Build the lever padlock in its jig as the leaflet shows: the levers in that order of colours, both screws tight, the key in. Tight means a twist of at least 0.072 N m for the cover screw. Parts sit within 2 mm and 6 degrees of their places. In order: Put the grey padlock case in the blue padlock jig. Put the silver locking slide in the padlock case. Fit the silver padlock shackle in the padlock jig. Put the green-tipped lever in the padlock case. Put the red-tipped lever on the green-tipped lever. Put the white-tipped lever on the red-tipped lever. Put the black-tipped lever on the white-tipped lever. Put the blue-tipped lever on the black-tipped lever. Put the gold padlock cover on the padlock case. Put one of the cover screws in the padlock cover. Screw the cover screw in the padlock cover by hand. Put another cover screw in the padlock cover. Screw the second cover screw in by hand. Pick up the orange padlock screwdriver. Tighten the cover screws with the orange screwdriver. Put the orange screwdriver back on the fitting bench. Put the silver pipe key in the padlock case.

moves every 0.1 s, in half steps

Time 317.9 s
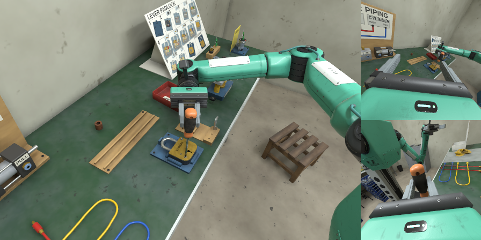C545 R515619368500511401400505500032e607596418 L478588268479506597596486522110e524664181

R498502498502518500500e528502497
R500504498502522500500e538510495
R502504498502524500500e542508494
R500504498500524500500e540506494
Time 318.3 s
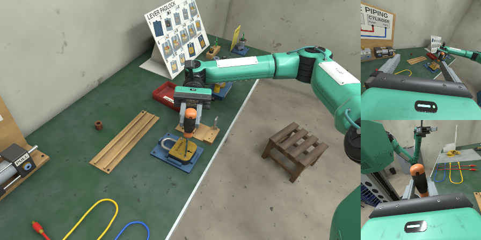C545 R515619368486511402401505514032e614596418 L478588268479506597596486522110e524664181

R500504498502524498500e537508493
R500504498502522498500e537506493
R500504498502524498500e537508491
R500504498500526498500e543514488
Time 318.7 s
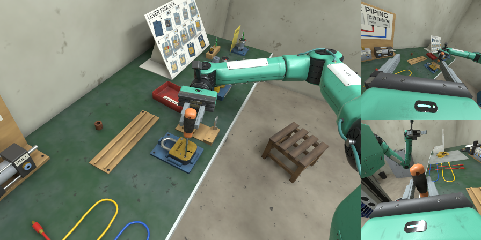C545 R514619368471511405405505530032e622597416 L478588268479506597596486522110e524664181

R500504496500528500500e550534481
R500504498500530500500e556560471
R500504498500532498500e555572463
R500504500500534498500e554570459
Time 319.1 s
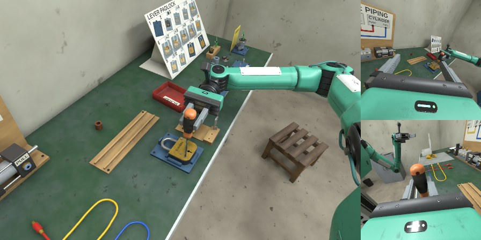C545 R514619368452511413413504549032e633607411 L478587268479506597596486522110e524664181

R500504500500534498500e548566457
R500504500500532498500e544560458
R500504498498532498500e540552458
R500504500498524498500
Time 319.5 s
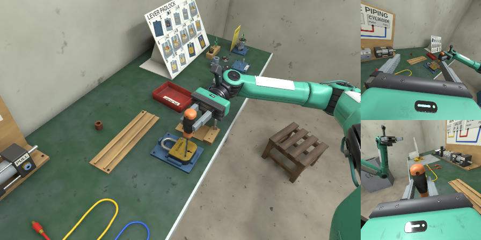C545 R513619368434511426426504567032e642619402 L478588268479506597596486522110e524664181

Re515516485
hold
hold
R502504496
hold
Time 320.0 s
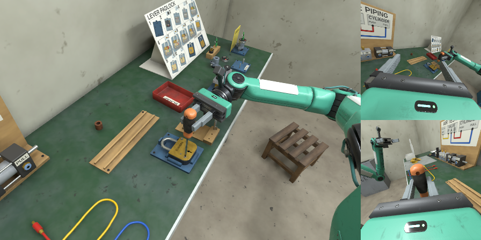C545 R513619369431511429429504570032e644621400 L478588268479506597596486522110e524664181

hold
R502504496500494496500
R502502496500486496500
R504500496
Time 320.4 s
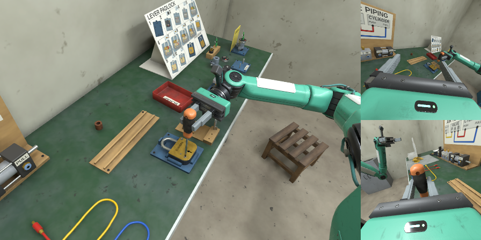C545 R513619369435512425425505566032e642621402 L478588268478506597596486522110e524664181

R504496498
R504488496
R504482496
R502486496
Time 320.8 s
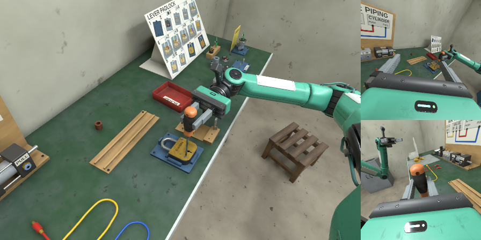C545 R514617368435512425425505565032e641620403 L478587268479506597596486522110e524664181

hold
hold
hold
hold
R502496504500492500500
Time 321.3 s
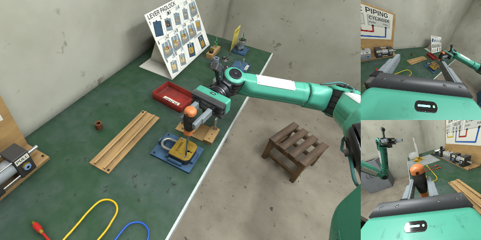C545 R514617368436512424424505565032e641619403 L478588268479506597596486522110e524664181

R501494512500486500500
R498492520500482502500e465504513
R498492522500482502500e461516508
R500492526500478500500e453520508
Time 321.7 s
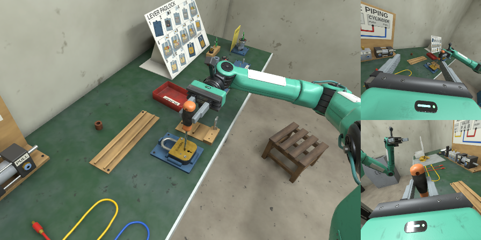C545 R513616373446511416416505555032e635620405 L478588269478506597596486522110e524664181

R501494528500476500500e447518511
R499496528500476500500e443518509
R499498528500476500500e441514510
R499498528502474500500e441504512
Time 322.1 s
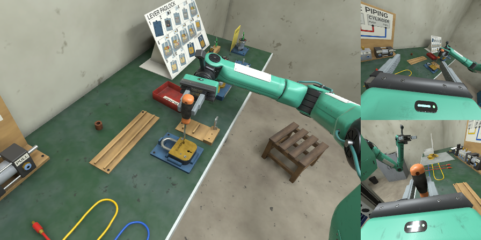C545 R512615380462511408408505539032e624624407 L478588268478506597596486522110e524664181

R501498528502476500500e443494515
R500498526500478502500e447490515
R500502524500480502500
R500502520500482500500
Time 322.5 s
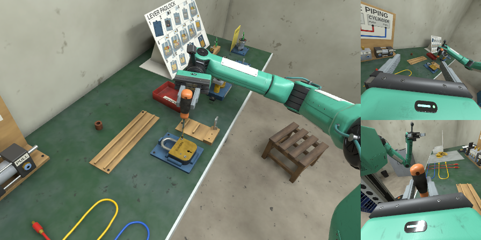C545 R512616385477511403403504523032e613623409 L478588268478506597596486522110e524664181

R499502516500484500500
R501500508
hold
R504496498502500500500
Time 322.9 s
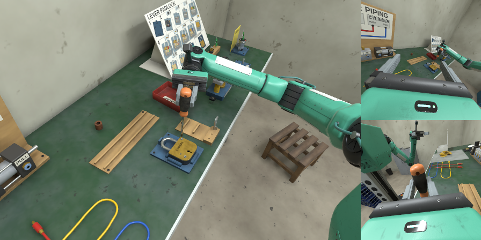C545 R512616387483511402402504518032e608623410 L478588268479506597596486522110e524664181

hold
hold
hold
R502498496
R501500492
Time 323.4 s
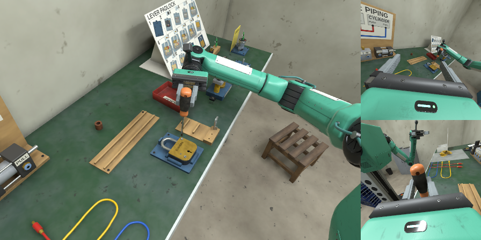C545 R512616387483512402402504518032e608622410 L478588268479506597596486522110e524664181

R503502492
R503504494
R502506496
R502508496
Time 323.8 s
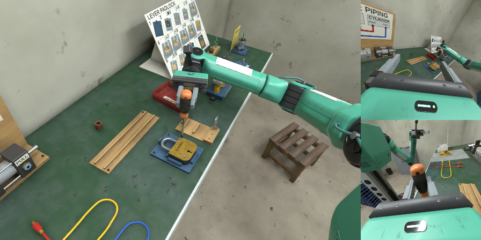C545 R512618386483512402402504518032e609623409 L478588268479506597596486522110e524664181

R502508498
R502506498
R502498498
hold
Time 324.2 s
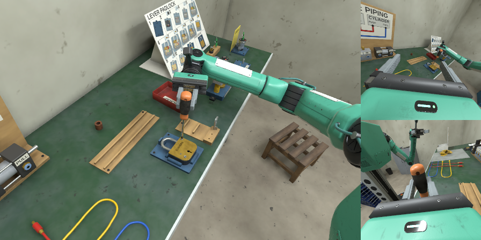C545 R512619386483512402402504518032e609624409 L478588268479506597596486522110e524664181

hold
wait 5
R502500498500502500500
R500502498500512500500
R498502496500524500500
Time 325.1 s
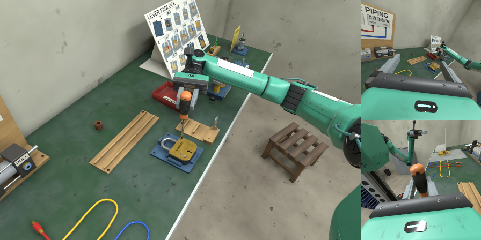C545 R512619386477511403403504523032e610623409 L478588268479506597596486522110e524664181

R500502496500530500500e549516485
R500502498500532500500e546534476
R498504498500532498500
R498504496500532498500
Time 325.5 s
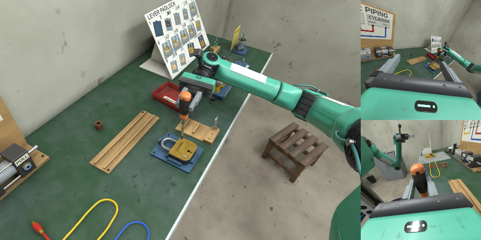C545 R511619387456512411410504544031e620628406 L478588268479506597596486522110e524664181

R498504496500532498500
R500504498500532498500
R500504498498532498500
R500504498498532498500
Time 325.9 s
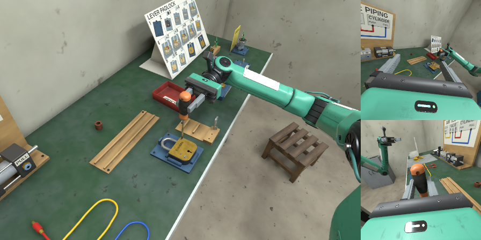C545 R511619387437511423422503563031e630631401 L478588268479506597596486522110e524664181

R500504498498532498500
R500504498498532496500
R500504498498532496500
R500504498498530496500
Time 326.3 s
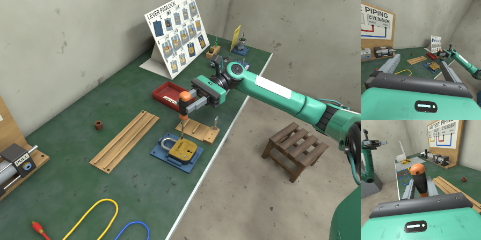C545 R510619387422512438438502579031e639634395 L478588268479506597596486522110e524664181

R500504498498520496500
hold
R502502496496502496500
hold
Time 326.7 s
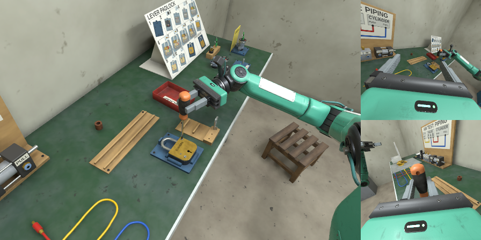C545 R510619387419512443443503582031e641634394 L478588268479506597596486522110e524664181

hold
hold
R502504498496512498500
R500504498496524498500
R500504498498530498500
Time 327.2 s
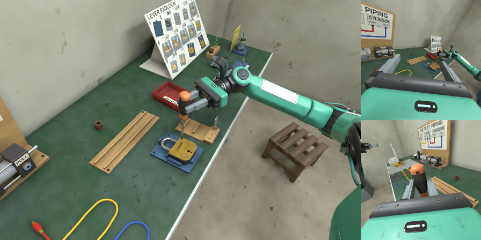C545 R510619388414511450449502586031e644635392 L478588268479506597596486522110e524664181

R500504498498528496500
R502504498496518496500
R502504498
hold
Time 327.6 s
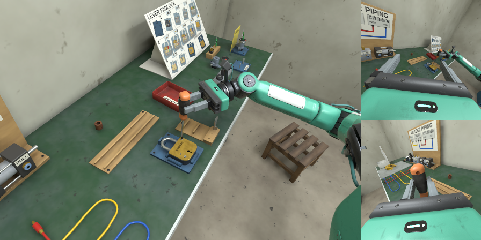C545 R510619388409511461461502592031e648634390 L478588268479506597596486522110e524664181

hold
hold
R503502494496492498500
R503502494496486498500
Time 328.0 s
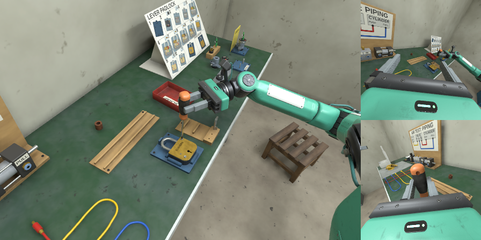C545 R510619388410511458458503591031e648634390 L478588268479506597596486522110e524664181

R502500496498488498500
R501494494
R502488496498498498500
R502482496
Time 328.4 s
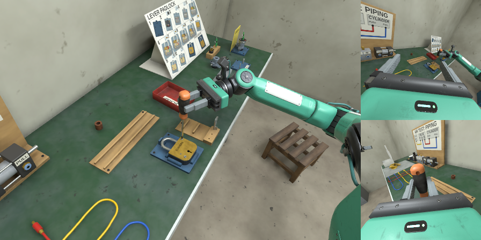C545 R510618388412512454454504589031e646634391 L478588269479506597596486522110e524664181

R502486496
R502492496
hold
hold
hold
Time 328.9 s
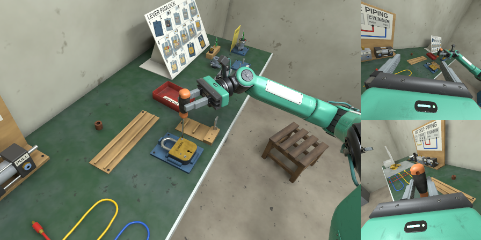C545 R510617388412512454454505589031e646633392 L478588268479506597596486522110e524664181

Re495510494
Re484532483
Re475550472
Re469558467
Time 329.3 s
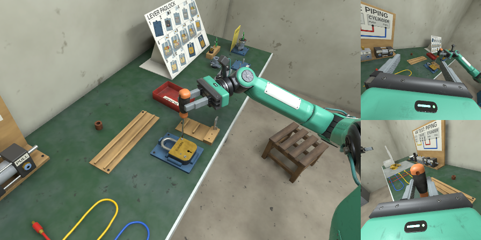C545 R510617388412512454454505589031e643639389 L478588268479506597596486522110e524664181

R502496498e465556467
R500480498502500500500e464544479
R498460498504500502500e470514505
R485444491522498502500e471476539
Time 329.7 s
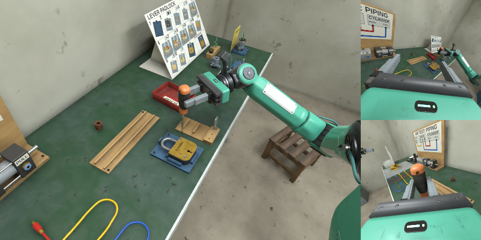C545 R509612388412513454454502589031e637647385 L478588268479506597596486522110e524664181

R466442483543492504500e464446566
R452460478561488506500
R443488475571484507500
R441508475573480509500
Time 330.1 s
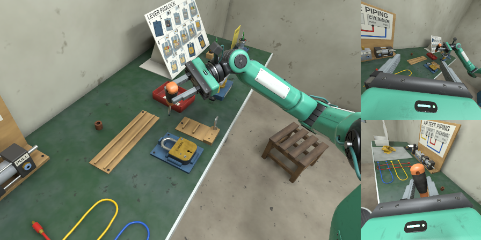C545 R498606383415529455447462576031e628635399 L478588268478506597596486522110e524664181

R441514475573476507500
R441516475573472507500
R443516475571470505500
R446516479567468506500
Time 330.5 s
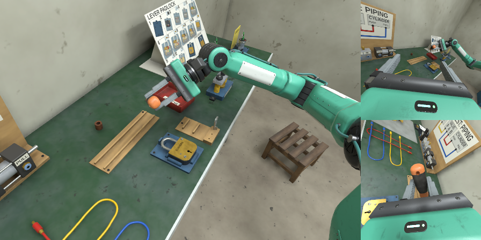C545 R486610378422548459438429535031e616618411 L478588268478506597596486522110e524664181

R450516481563466504500e415478518
R450518479558464503500e404512501
R445520475560460502500
R441518475560456502500
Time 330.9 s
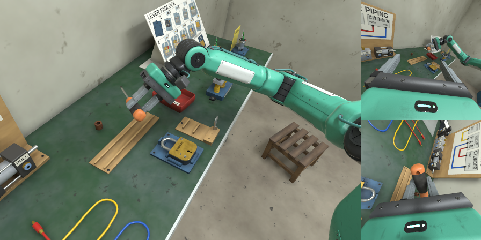C545 R474614374432563463438423484031e598616412 L478588269478507597596486522110e524664181

R441518475560452500500
R443520475558450499500
R445522475556448499500
R445522475554444499500
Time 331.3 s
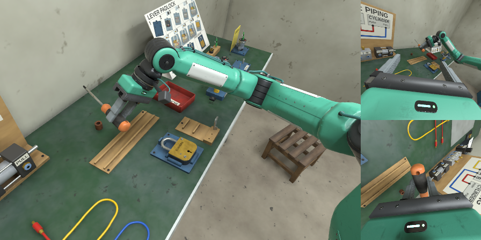C545 R462619369445578470454441434031e575617408 L478588268478506597596486522110e524664181

R443522475550442497500
R444524477548440496500
R444526477546438494500
R446526477543436492500
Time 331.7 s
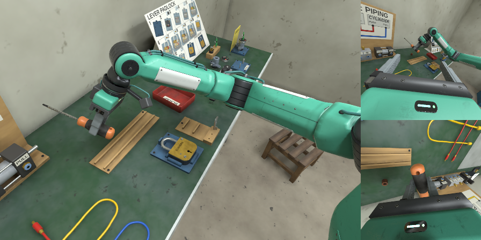C545 R449625364460589477489470405031e556614401 L478588268478506597596486522110e524664181

R443524475541434490500
R444526477537434491500
R444528477533432489500
R446528479529430487500
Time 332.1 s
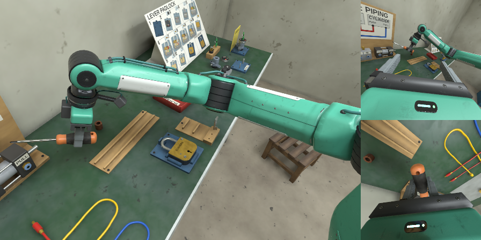C545 R437632359477596485535494407031e538608391 L478588268478506597596486522110e524664181

R446528479527430485500
R448542479525432486500
R452562478521436486500
R462580485513450487500
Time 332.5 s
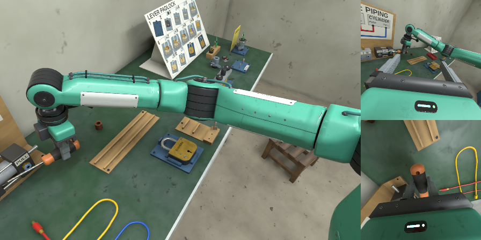C545 R426643355493600494574501433031e523602376 L478588268478506597596486522110e524664181

R477596490507468491500
R490590497504484498500
R500570500
R502544500
